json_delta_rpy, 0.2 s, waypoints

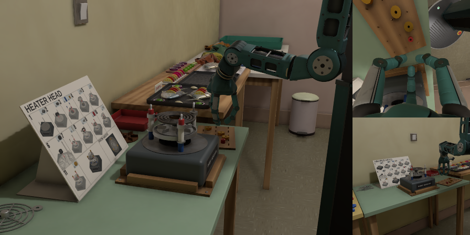R 242 -295 103, 0 1 -100, -11 99 1, 23, tips 0 -20 152, 17 10 152, -17 10 153. Base. Camera 908 832 517, -39 -87 -30, -91 40 1

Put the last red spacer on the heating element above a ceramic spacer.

{"arm": {"position": {"x": -21.6, "y": -18.0, "z": -27.3}, "rotation": {"roll": -0.4, "pitch": 0.3, "yaw": 0.5}, "thumb": {"thumb_x": 0.0, "thumb_y": 0.2, "thumb_z": 0.1}, "index": {"index_x": 0.3, "index_y": 0.2, "index_z": 0.1}, "middle": {"middle_x": -0.4, "middle_y": -0.1, "middle_z": 0.1}}, "base": {"forward": 0.1, "left": 0.0, "turn_left": 0.0}}
